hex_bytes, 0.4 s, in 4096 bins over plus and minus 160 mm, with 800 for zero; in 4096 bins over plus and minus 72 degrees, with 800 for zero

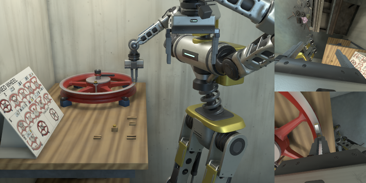R -23 508 1719, 0 100 0, 100 0 -2, 11. L 146 184 812, 0 100 0, -100 0 7, 110. Base. Camera 616, 0 32 95, 100 1 0

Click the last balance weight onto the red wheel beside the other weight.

807802872800800800FFF800800800800800800000800800800
